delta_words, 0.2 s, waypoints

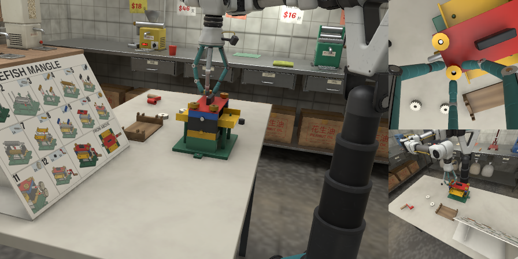R 62 258 1110, 0 100 0, -92 0 -38, 34, tips 0 -23 199, 20 12 199, -20 11 200. Base. Camera 413, 2 34 94, 100 -6 0

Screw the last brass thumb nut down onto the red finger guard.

R right 0 ccw 1 close 1t500500500i500500500m501500500 B500500500
